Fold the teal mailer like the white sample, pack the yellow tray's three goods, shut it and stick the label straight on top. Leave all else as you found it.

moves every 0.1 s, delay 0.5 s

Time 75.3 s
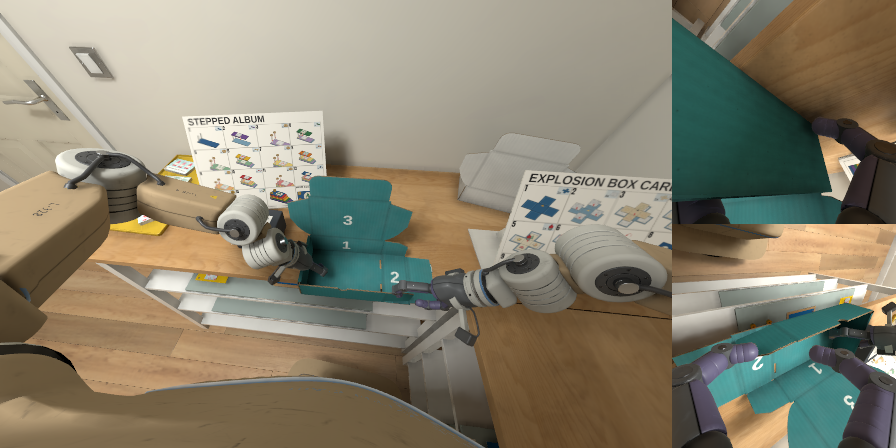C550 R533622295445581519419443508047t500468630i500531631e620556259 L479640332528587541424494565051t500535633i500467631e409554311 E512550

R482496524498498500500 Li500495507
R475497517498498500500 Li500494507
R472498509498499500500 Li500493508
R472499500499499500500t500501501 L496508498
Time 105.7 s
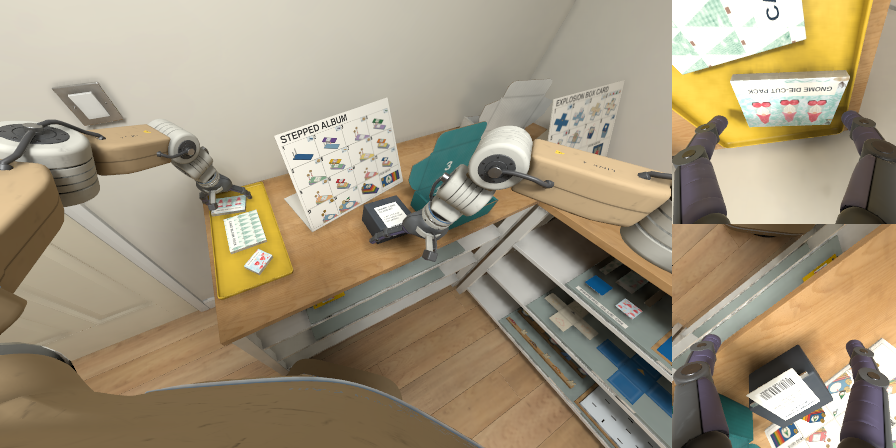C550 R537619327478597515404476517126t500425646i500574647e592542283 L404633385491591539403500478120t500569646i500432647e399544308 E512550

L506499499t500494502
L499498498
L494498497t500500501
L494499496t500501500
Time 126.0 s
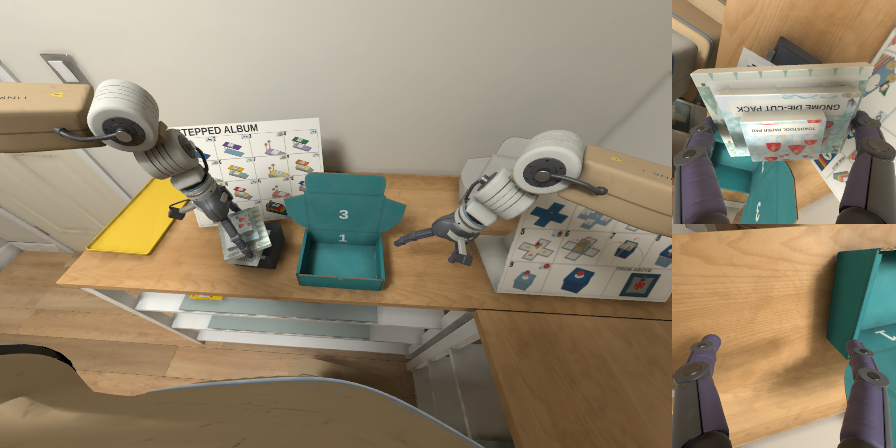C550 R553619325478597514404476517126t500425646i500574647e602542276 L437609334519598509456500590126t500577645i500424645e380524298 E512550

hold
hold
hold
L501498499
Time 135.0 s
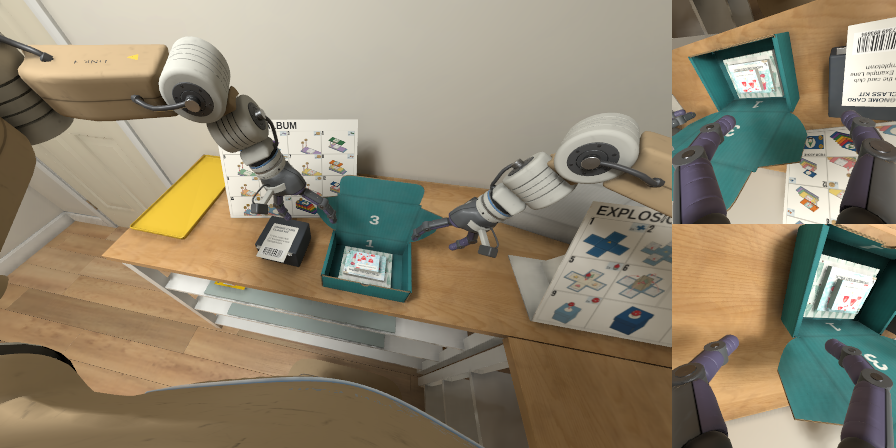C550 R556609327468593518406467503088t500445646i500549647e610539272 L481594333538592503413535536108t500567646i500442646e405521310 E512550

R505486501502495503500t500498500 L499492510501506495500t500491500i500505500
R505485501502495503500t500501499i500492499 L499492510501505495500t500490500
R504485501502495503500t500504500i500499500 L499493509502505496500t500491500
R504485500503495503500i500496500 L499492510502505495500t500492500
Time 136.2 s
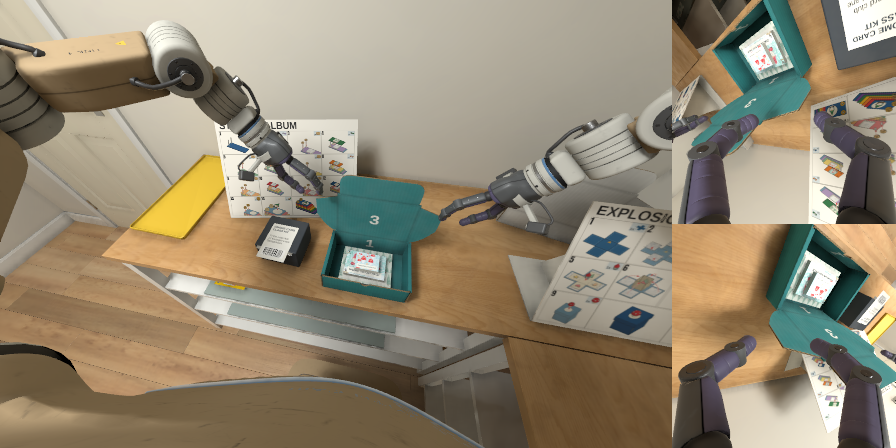C550 R562591329451585518414454479056t500463646i500536646e617533266 L480586347556583495434548558057t500539646i500465647e401522309 E512550

R496497504503496503500
R498499502
R499499499500499501500
hold
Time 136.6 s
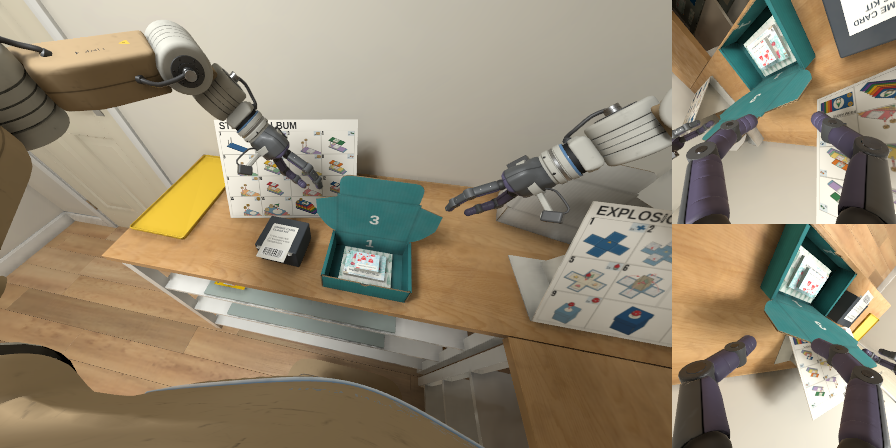C550 R563585331445582518418451471057t500463646i500536646e617531266 L480584349560580493440551562056t500537646i500464647e402522309 E512550

hold
R499499499
hold
R487509503t500498500i500503500 L513509498t500502500i500497500
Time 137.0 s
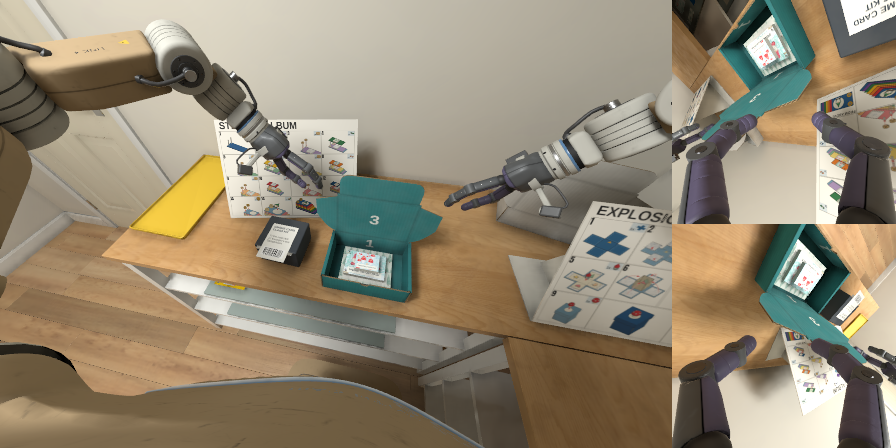C550 R562584333442579517421449466057t500463646i500536646e616530267 L480584349560580493440551562057t500537646i500464647e402522309 E512550

R464526511500500499500 L536526496501501500500
R461536511498504499500t500503500i500496500 L539536496499497501500t500497500i500504500
R478534504495511500500t500510498i500486498 L521535496496489502500t500490499i500515498
R492524495492521501500t500505499i500493499 L506525492493479503500t500495499i500507499e498518502
R495511488490532501500t500499500i500501500e510516492 L500511487490468503500t500501500i500498500e488510497
R492503486489539501500i500506501e509510491 L502502484489461503500t500504501
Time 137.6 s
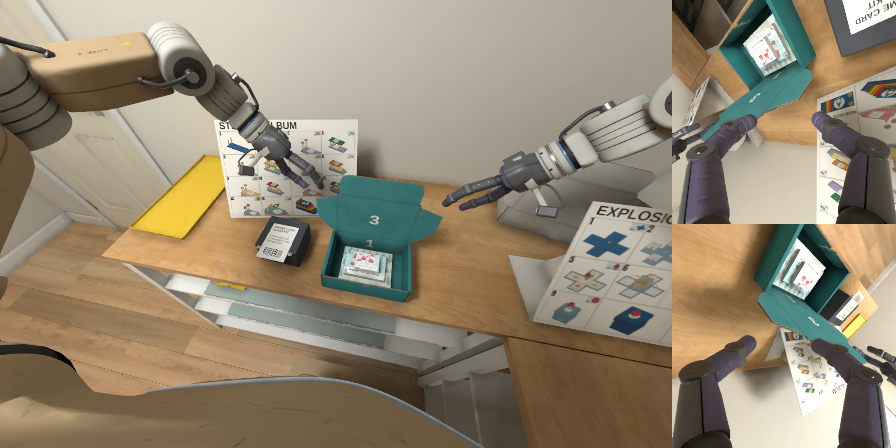C550 R560586334441579517421449466058t500463646i500537646e615531269 L482586349560580493440551562058t500538646i500463647e404523310 E512550

R487500486491544501500t500496501i500506501 L506500482491456503500t500504501i500494501
R483499490494541502500 L511499484494459501500i500494501
R479499493496535504500i500505501 L516499485495465498500
R477499497499525504500t500501500i500502501 L520499488497475497500t500500501i500495501
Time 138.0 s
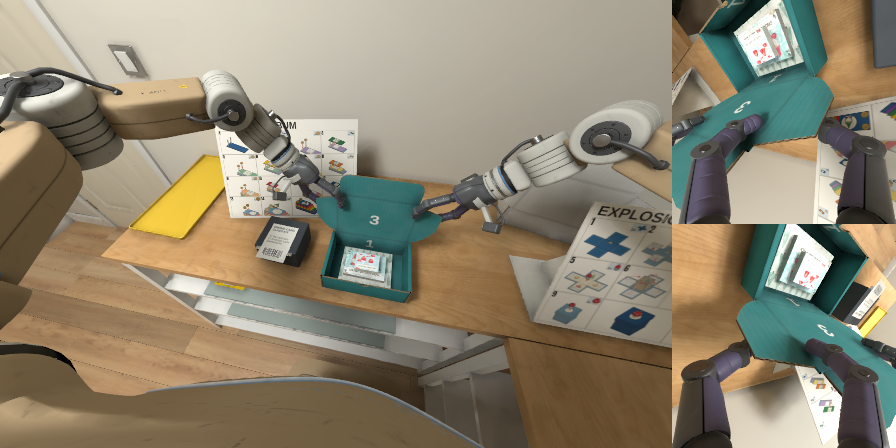C550 R549600336445581520417447484044t500469645i500529645e610541272 L493601347558581497429552548043t500532645i500471646e410532312 E512550

R477500500501514503500t500501500i500500501 L521500491499486497500t500499500
R480500502502505501500t500506499i500492499 L519500493501495499500t500497500i500503500
R485500502502499499500t500509499i500488498 L514499496503501501500t500493499i500509499
R493499498503489494500t500507499i500491498 L506499496506511504500t500494499i500508499
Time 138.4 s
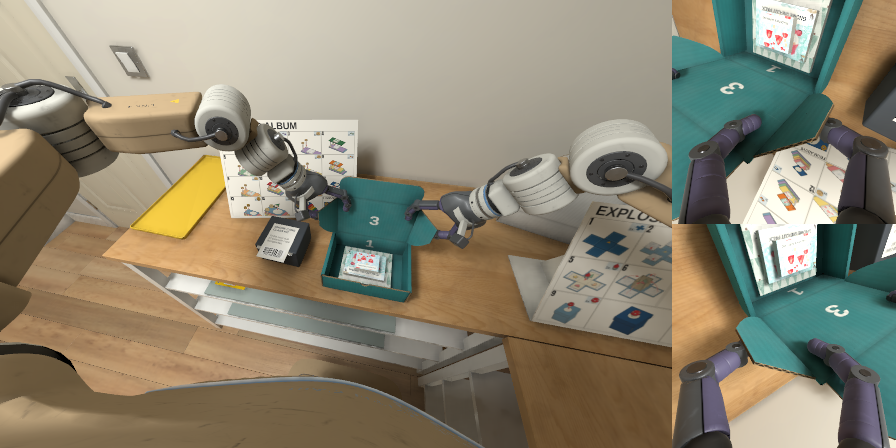C550 R545601332462584539425447540052t500464646i500532646e612545271 L495601342551584521415553492051t500535646i500468646e408534313 E512550

R501498492506476488500t500503500i500501500 L497498492510524508500t500496499i500502499e497493500
R506498487508468485500t500497500i500509501 L490498490514532510500t500501500i500494501e490490499
R507498485509466484500i500510502 L487498490515534511500i500492501
R510499486511463483500t500496500i500508501 L485500492516537512500t500502500
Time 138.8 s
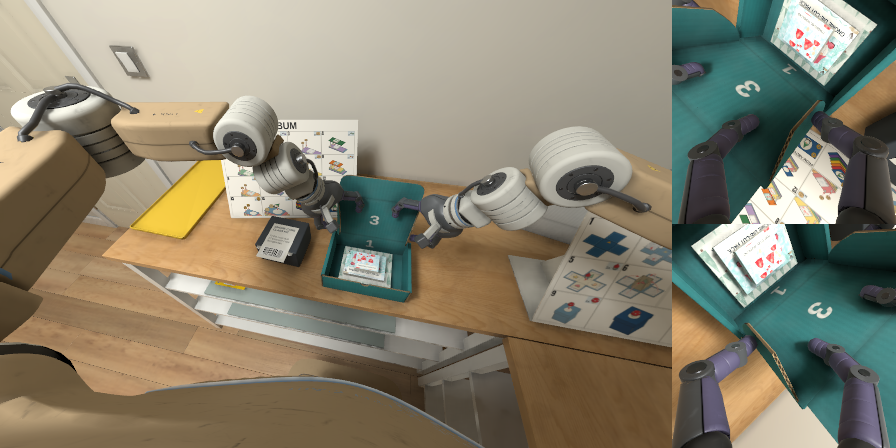C550 R536601332469582548439444557051t500464646i500532646e605546275 L503602338547583531422555471054t500537646i500466647e417535315 E512550

R515501489512460482500 L482501496518541511500
R518503491513457481500t500498500e517492488 L479502499520543511500
R519503491514455481500t500500501 L478502500520544511500i500499500e480493494
R519502492514459484500t500502500i500496500 L479502501519541509500t500498500i500504500e483493494
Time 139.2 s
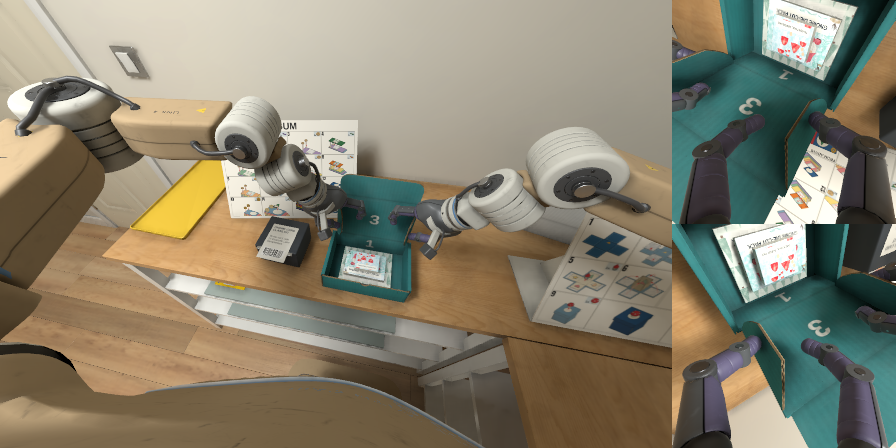C550 R535602329467583545418452530043t500467646i500527645e606545275 L503602336548583529413548505046t500534646i500471646e416533314 E512550

R519501496512467488500t500508499i500489498 L482502505516534506500t500494499i500510498
R520503499511470490500t500503499i500496499 L482503507514530504500t500497500i500504500
R519503501510472491500t500499500i500503500 L483503508513528504500t500500501i500498500
R522503507511470492500t500500501i500503501 L483503515513530503500t500499501i500497501
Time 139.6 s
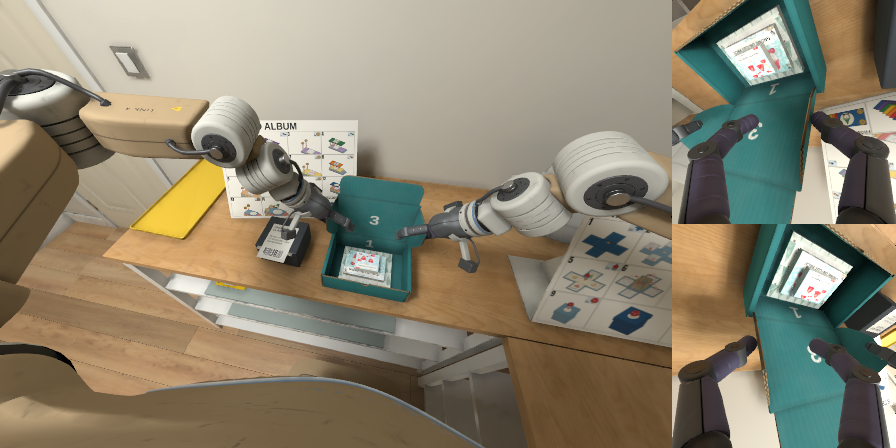C550 R541602325464585540408476469055t500463646i500535646e613542270 L495602334548584523428524565054t500536646i500465647e408530313 E512550

R527504516512465492500 L482504526514534502500t500499500
R520505523511466495500t500502500i500496500 L491505530513534500500t500498499i500503500
R501504527509472499500t500509498i500485497 L509504525509529498500t500493498i500511498
R485503520506481504500t500504499i500496499 L521503512503519494500t500497499i500504499
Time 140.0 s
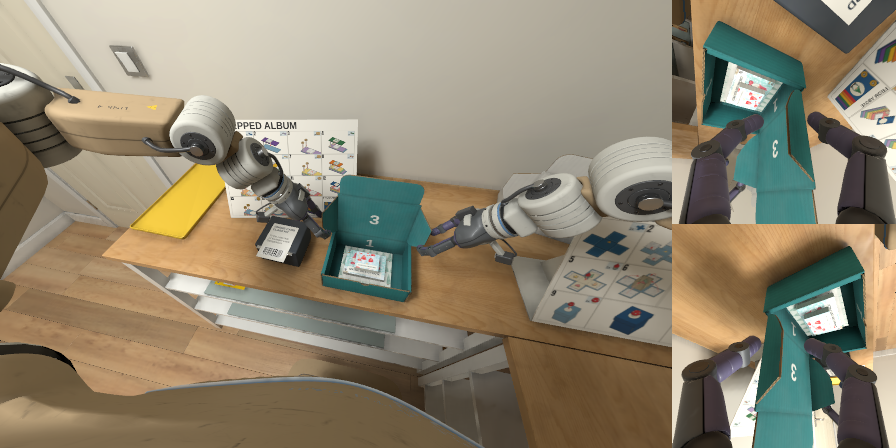C550 R550604323461585536436503423043t500468645i500528645e619540264 L487604336550585517471497596044t500532645i500472646e401529310 E512550

R476501507502490509500t500512497i500486496 L525502496498510490500t500488498i500515496
R474500496499499513500t500500501i500500501 L523500485494501488500t500500501i500501501
R476498492496506514500t500504500i500494500 L518498483491494489500t500494499i500510498
R479498494497507513500t500496502i500507503 L517498487491493489500t500503501i500494502
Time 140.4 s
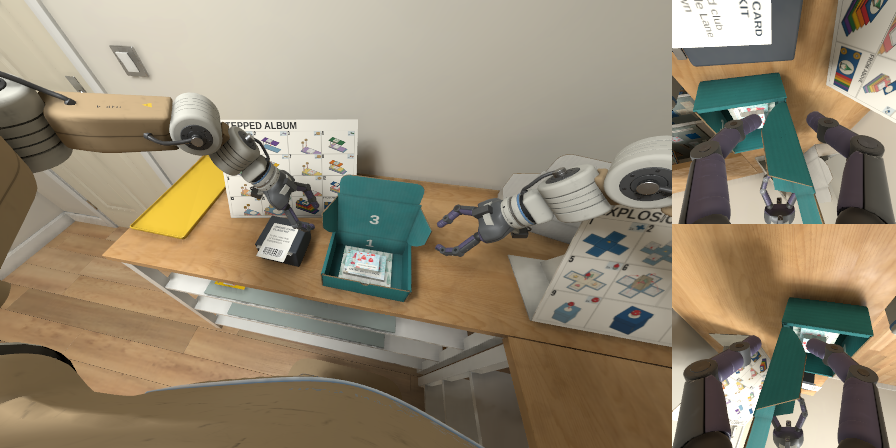C550 R559606330453584528480521404046t500468646i500531646e620540263 L481606346554584508519478596046t500532646i500469647e399530309 E512550

R480499500501503511500t500498501i500507502 L518498492495497490500t500502501i500493502
R483500503503500509500t500500501i500505502 L517499496499500491500t500501501i500498502
R486500504503498508500 L515500498501501492500t500495499i500508499
R489500505503499506500t500502500i500497500 L512500499501501494500t500495499
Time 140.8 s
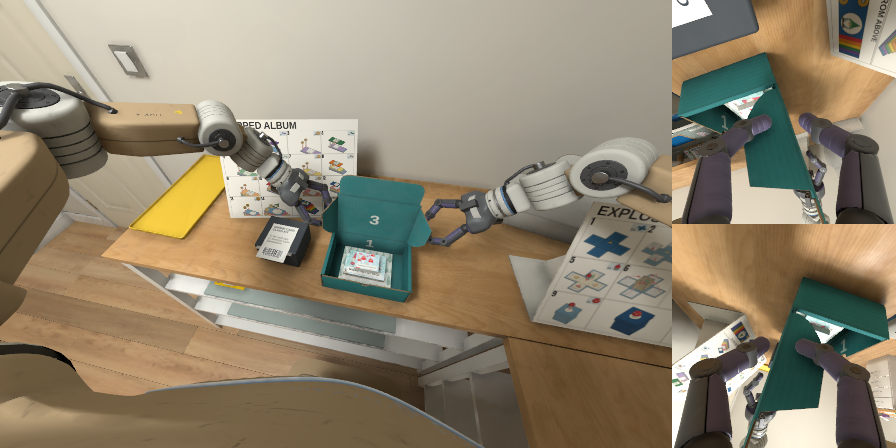C550 R550607334439576522494524403024t500478644i500519644e615543267 L491607346565576497533476591026t500523645i500481644e405535311 E512550

R491499504502500503500t500505498i500491498 L509499500500501496500
R493498503501500502500 L508498500500501497500t500495499i500508498
R494498503t500505499i500492498 L507497500t500493499i500509498
R495497503t500504499i500493498 L506498500t500493498i500510497
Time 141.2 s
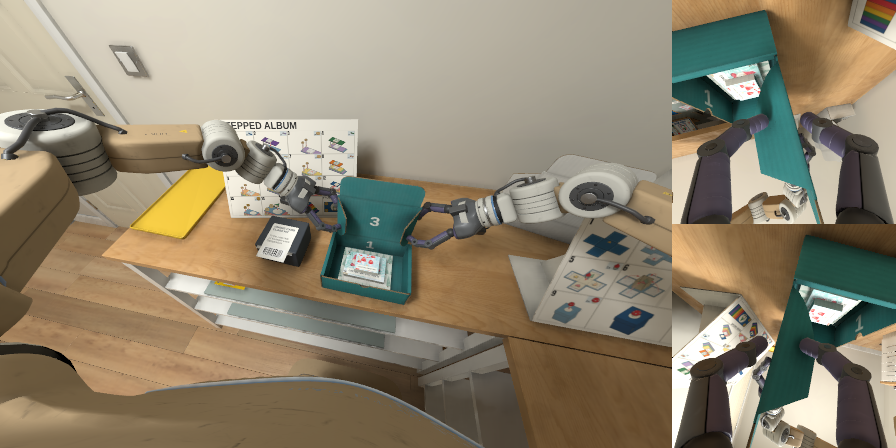C550 R542607334428565525485521403033t500475646i500525646e616550266 L498607343575565495524480595033t500525646i500476646e404541311 E512550

R496497503t500505499i500493498 L505498501t500492498i500510497
R497498502t500505499i500493499 L504498501t500492498i500511496
R498498501t500506499i500493499 Lt500492498i500512496
R498498500t500506499i500492498 L502498499t500492498i500513495
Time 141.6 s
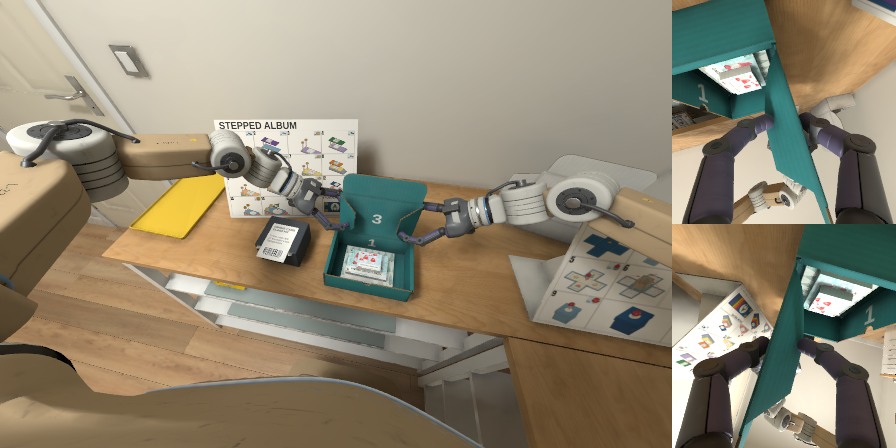C550 R538607336424560525485522404025t500479645i500520646e614553267 L503607343580560493525478594023t500522645i500482646e406544311 E512550

Rt500506499i500490497 L501498498t500492498i500513495
R500498498498502501500t500505499i500491497 L499498497497497500500t500494499i500509497
R502498496493506502500i500493498 L497498497492493501500t500499501i500502500e499499500
R503498495491507503500t500502499i500497499 L495498497491493501500t500499500i500501500
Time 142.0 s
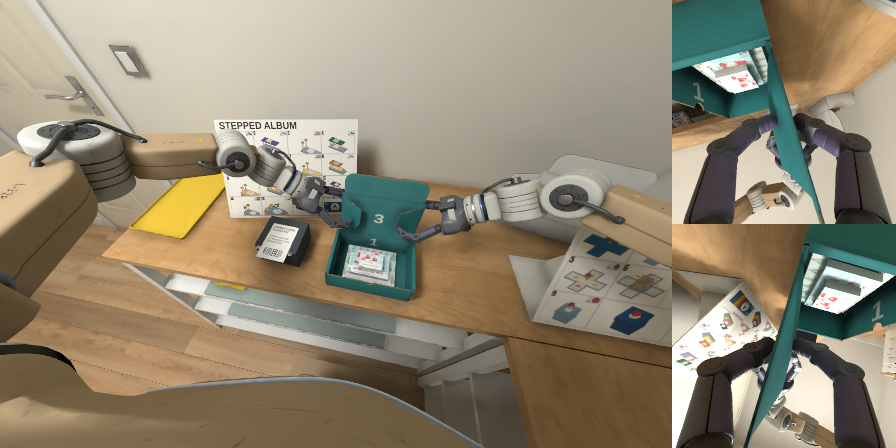C550 R536607337424560525485522404014t500484644i500515644e612553268 L505607344580560494524478594012t500516644i500487645e408545312 E512550

R505499494494505502500t500500499i500501500 L493499496494496501500t500500499i500501499
R507498493497502500500t500499500i500502500 L490499496497498501500t500500499i500500499
R508498492498501498500t500497500i500504500 L488498497499499503500t500501499i500499499
R511498492499500494500t500500499i500500499 L486498498502500506500t500499499i500501499
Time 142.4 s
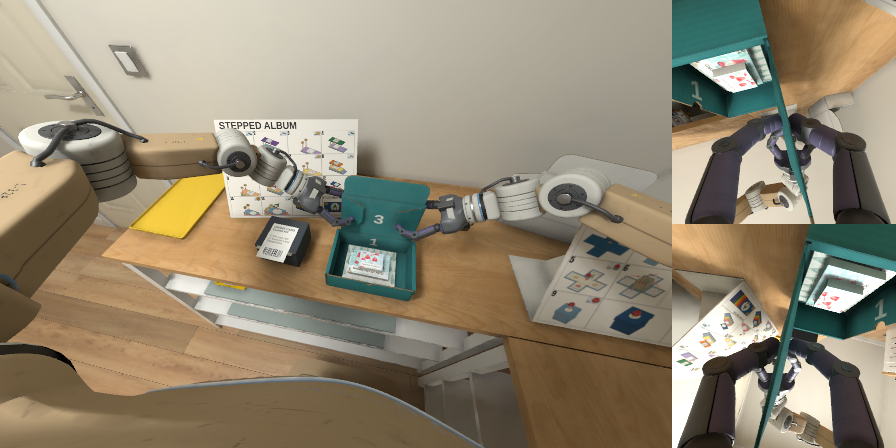C550 R536606338424560526484521404006t500488644i500511644e612553268 L505606344580560494523479595003t500512644i500492644e408545312 E512550

R516499492500498490500t500499499i500501499 L483498500504502509500t500500499i500500499
R519497494497500489500t500492500i500508500 L480497502502500511500t500509500i500489500
R523495496491506488500t500488501i500512501 L478495506497494514500t500513500i500484501
R526493498491507488500t500487501i500514501 L475493509497493515500t500512501i500485502
